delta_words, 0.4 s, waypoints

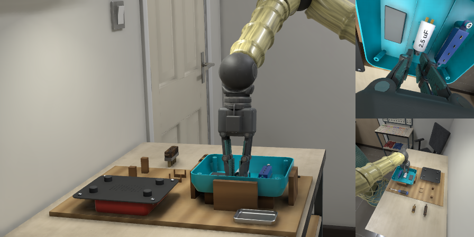R 120 398 1284, -5 98 -17, 95 0 -30, 18. Base. Camera 1339, -1 20 98, 100 4 0

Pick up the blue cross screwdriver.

R up 32 away 4 cw 3 open 27 B500500500
